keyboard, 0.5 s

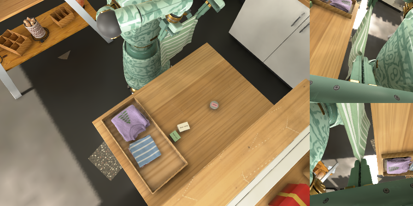R 26 709 595, -35 94 -5, 60 18 -78, 2. L 212 712 734, -68 63 -37, -60 -19 78, 2. Base. Camera 1011, -1 94 34, 100 1 0

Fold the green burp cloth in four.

R> x2 L> z3
